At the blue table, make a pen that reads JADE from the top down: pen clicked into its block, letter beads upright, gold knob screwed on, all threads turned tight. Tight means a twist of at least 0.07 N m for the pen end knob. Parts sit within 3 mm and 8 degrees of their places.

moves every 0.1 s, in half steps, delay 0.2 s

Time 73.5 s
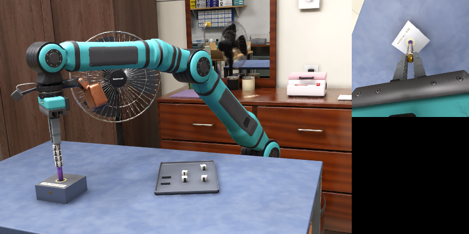C513 R413578527500600500454500589014

R502496502500642500500
R502496502500642500500
R502496502500642500500
R502496502500642502500
R502496502498644502500
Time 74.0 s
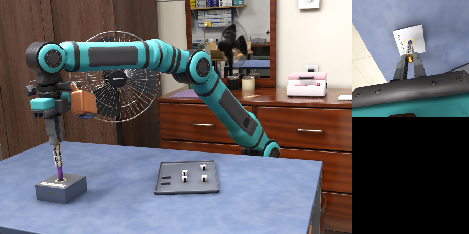C513 R413578527501600501556499583014

R502496502498644502500
R500496502498642502500
R500496500500642502500
R500496500500642502500
R500496500500644502500
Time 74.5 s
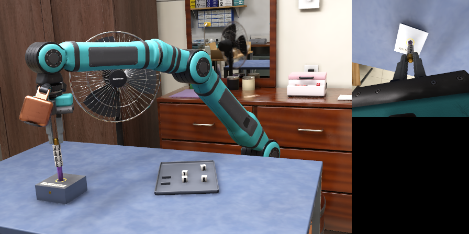C513 R413578527501600500600499504014

R500496502500644502500
R500496502500642502500
R500496502500642502500
R500496502500642502500
R500496502500642502500
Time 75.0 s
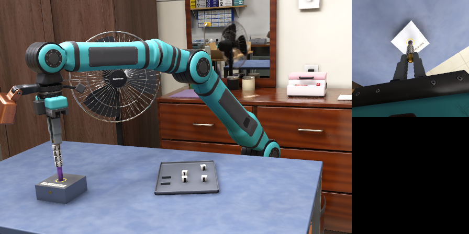C513 R413578527501600500553500415014

R500496502500644500500
R500496502500644500500
R500496502502644500500
R500496502502642500500
R500496502502642500500
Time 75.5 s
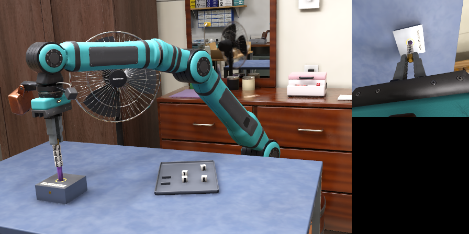C513 R413578527500600499453500412014

R500496502500642500500
R500496502500642500500
R500496504500642500500
R500496504500636500500
R500496504500598500500
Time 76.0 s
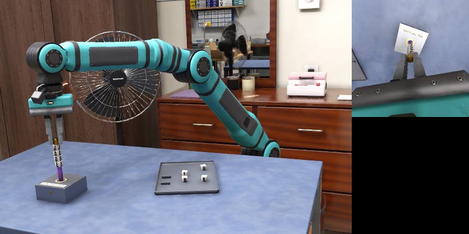C513 R413578527500600500400500496014

hold
hold
R502496502
hold
hold
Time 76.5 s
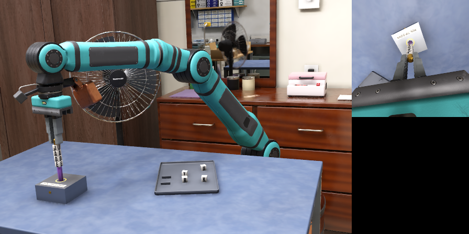C513 R413578527500600500417500556014

R502496502500500500510
R502496502500500500508
hold
hold
R502496504500474500500
R502496504500430500500
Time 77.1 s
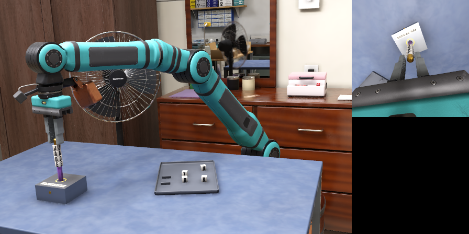C513 R413578527500600500417500556022

R500496502500390500500
R500496502500368500500
R502498502500360500500
R502496502500358500500
R502496502498358500500
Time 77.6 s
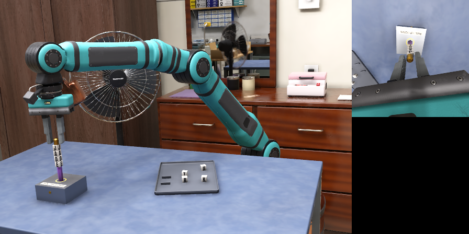C513 R413578527500600500400500498022

R502496502498358500500
R502496502498356502500
R502496502498356502500
R502496502498356502500
R502498502500358500500
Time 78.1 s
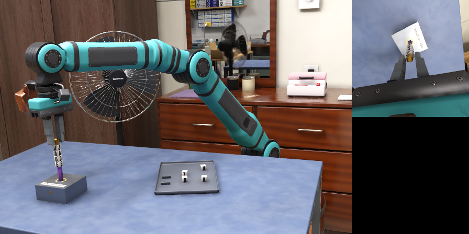C513 R413578527501600500452500412022

R502496502500358500500
R502496502500358500500
R502496504498358500500
R502496504498358500500
R502496504498358500500
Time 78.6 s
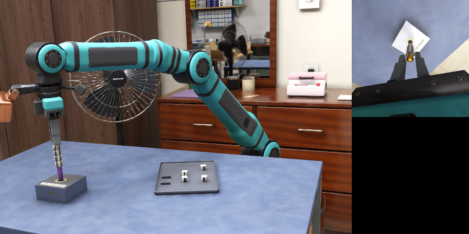C513 R413578527500600501552500414022

R502496502498356500500
R502498502500356500500
R502496502500356500500
R502496502500358498500
R500496502500358498500
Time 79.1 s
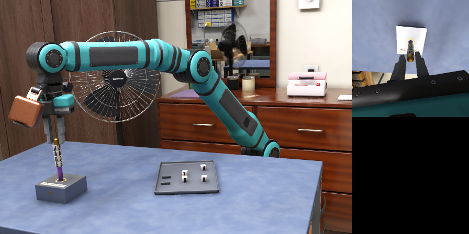C513 R413578527500600500600500502022

R500498502500358498500
R502498502500358500500
R502496502500358500500
R502496502500358500500
R502496502500356500500
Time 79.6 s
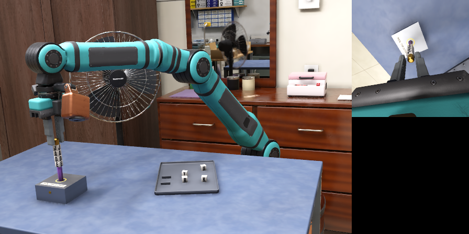C513 R413578527500600500549500587022

R502498502500356500500
R502496504500382500500
R502496504500428500500
R502496502500468500500
hold
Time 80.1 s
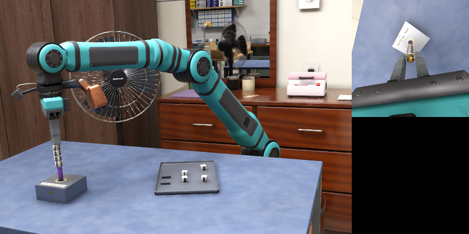C513 R413578527500600500455500589022

R502496502502498500488
hold
hold
hold
R502496502500526500500
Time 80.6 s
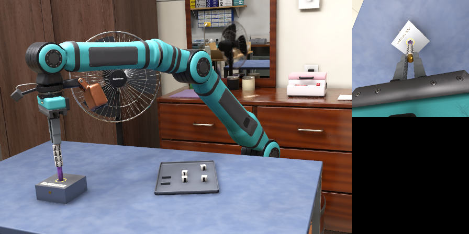C513 R413578527500600500448500585014

R502496502500570500495
R502496502500610500500
R502496502500632500500
R502496502500640500500
R502496502500642500500
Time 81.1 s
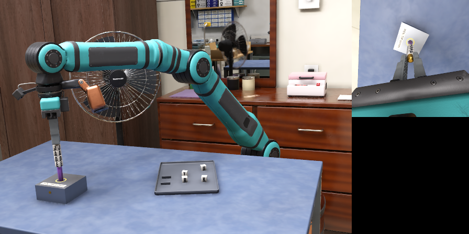C513 R413578527500600501487499599014

R502496502500642502500
R502496502500642502500
R502496502500642502500
R502496502498642502500
R500496502498644502500
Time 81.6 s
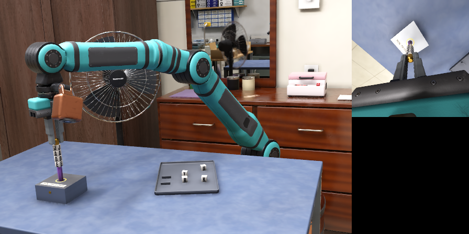C513 R413578527501600501579499562014

R500496502498644502500
R500496500500644502500
R500496500500642502500
R500496500500642502500
R500496502500642502500
